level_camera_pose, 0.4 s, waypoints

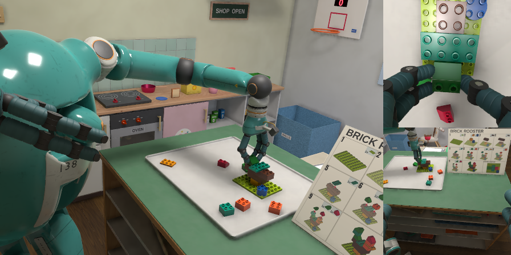R -152 178 424, 69 46 56, 64 -2 -77, 126, tips 0 -75 146, 12 74 147, -12 74 147. L 222 499 1007, 3 100 3, -79 4 -61, 25, tips 0 21 145, 12 -21 146, -12 -21 146. Base. Camera 591, 2 38 93, 100 -6 0
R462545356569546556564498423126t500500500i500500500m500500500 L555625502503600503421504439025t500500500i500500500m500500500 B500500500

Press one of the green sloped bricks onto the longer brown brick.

R462545356569546556564497423126 L556627501502600504421504439010t500473486i500523491m500523491
